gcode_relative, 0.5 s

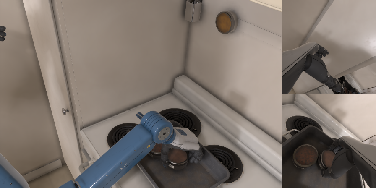R 485 -754 56, -1 1 -100, 67 -74 -1, 79, tips 21 15 177, 30 116 178, 6 115 178, -18 111 173, -39 114 155. L 590 11 451, 5 -96 -26, -99 -8 14, 136, tips 21 15 175, 30 -148 177, 6 -149 178, -18 -150 173, -40 -147 146. Camera -230 -758 911, 78 16 -61, 21 -98 0

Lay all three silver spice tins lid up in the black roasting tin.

T1 G91 G1 X-0.4 Y0.2 Z-11.8 A0.0 B0.0 C0.0 S64.2
